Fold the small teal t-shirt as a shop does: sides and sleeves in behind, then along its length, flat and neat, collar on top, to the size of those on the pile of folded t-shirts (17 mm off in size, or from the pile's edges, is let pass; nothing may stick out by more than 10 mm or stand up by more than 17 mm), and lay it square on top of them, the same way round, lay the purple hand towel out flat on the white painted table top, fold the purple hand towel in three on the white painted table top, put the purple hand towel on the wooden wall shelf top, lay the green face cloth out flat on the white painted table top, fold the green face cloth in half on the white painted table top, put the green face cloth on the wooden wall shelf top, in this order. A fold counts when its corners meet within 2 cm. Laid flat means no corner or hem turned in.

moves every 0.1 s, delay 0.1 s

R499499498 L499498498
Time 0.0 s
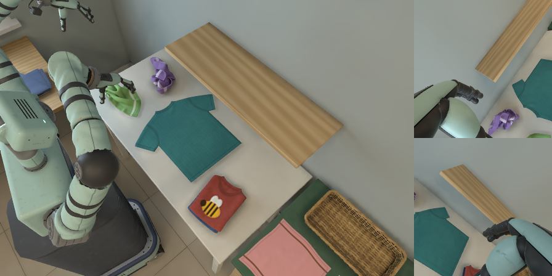C559 R426681393500600500586500550081t513490603i518589604m503590605e436647313 L385665459500600500414500450081t513510603i518411604m503411605e307665439

B505501505
B518503516
B532505530
R508501505 B543507540
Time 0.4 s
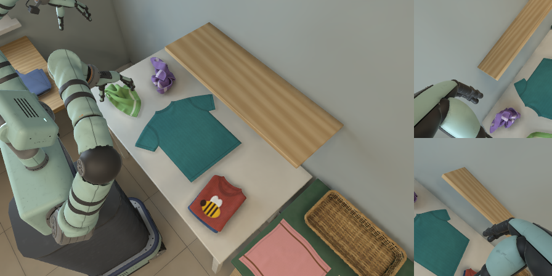C559 R426680399501600500584499555081t513490603i518589604m503590605e443647322 L383664463501600500416501446081t513510603i518411604m503411605e308665442

B547508544
B544508541
L498498498 B534506532
B519503517
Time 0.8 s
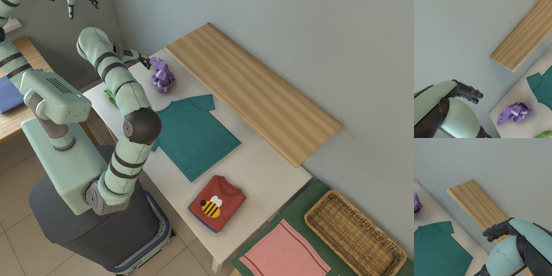C559 R438682423499600499577502564081t513490603i518589604m503590605e458647344 L387666482499600499423499436081t513510603i518411604m503411605e310666447

hold
hold
hold
hold
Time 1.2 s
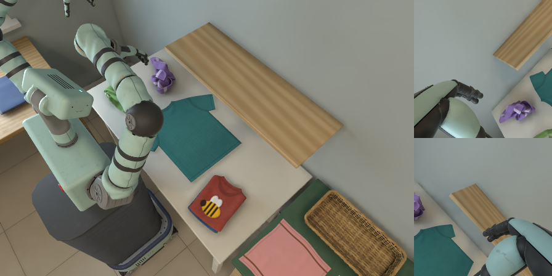C559 R434680420500600500576499565081t513490603i518589604m503590605e460647345 L382664478501600501424501435081t513510603i518411604m503411605e310665447

R507502507
hold
hold
hold
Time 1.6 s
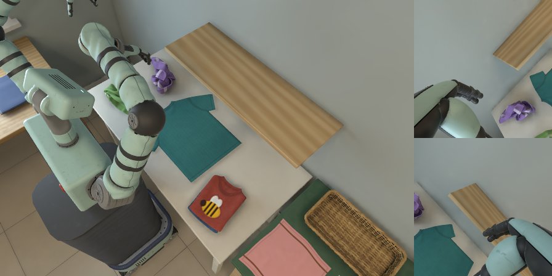C559 R436681424500600499576501565081t513490603i518589604m503590605e460647346 L385666482500600499424499435081t513510603i518411604m503411605e311665448

hold
hold
R502502500 L502502500
R503508502e500507502 L503508502e503510505
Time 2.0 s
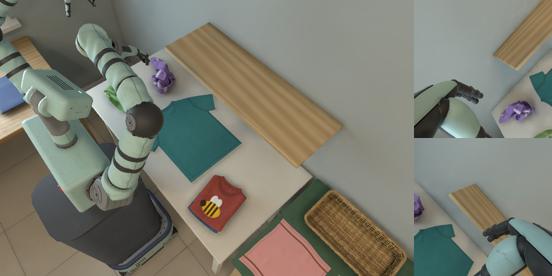C559 R435681422500600500576500565081t513490603i518589604m503590605e460648346 L384666480500600500424500435081t513510603i518411604m503411605e310666448

R502515501e500514501 L503515502e504521508
R501521500500500501500e502520502 L502521500e505529512
R501524499e504521502 L501524498500500501500e505535519
R501524498500500500500e505521503 L501523497e509537526
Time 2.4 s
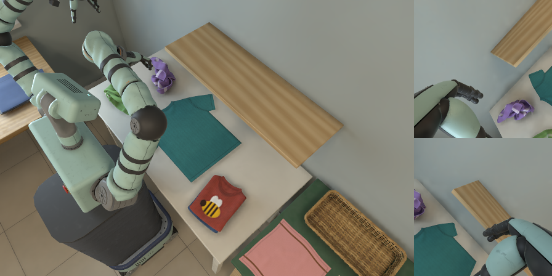C559 R436691424499600499576501565081t513490603i518589604m503590605e461655347 L385676482499600500424499435081t513510603i518411604m503411605e312678454

R500520497e504520504 L502521499499500501500e512536526
R500517498e503520503 L504522503e513531520
R500518498e503521504 L508527506498500502500e512528514
R499520498e504521504 L510530507498500503500e512525511
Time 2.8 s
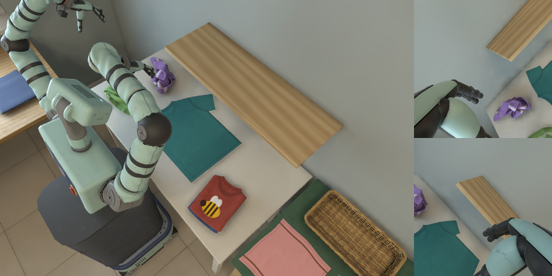C559 R437701424499600499576501565081t513490603i518589604m503590605e463665348 L387687483498600498424497435081t513510603i518411604m503411605e317692463

R499519497e503520504 L511530508498500503500e511523509
R499516497e502520503 L511527507498500502500e511522508
R498515497e502521504 L510527507498500502500e512523508
R498512497e500520503 L509524506498500502500e512522507
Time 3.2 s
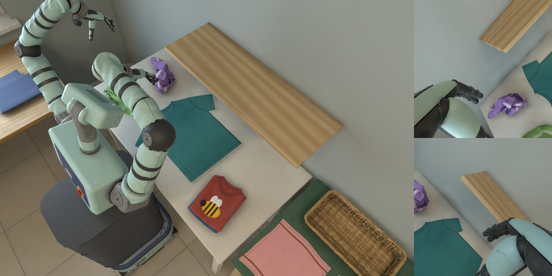C559 R436709423499600499576501565081t513490603i518589604m503590605e464674349 L392701488494600494424492435081t513510603i518411604m503411605e322703467

R498506497500500499500e498515501 L506515503499500502500e510516504
R497500496
L499499497
hold
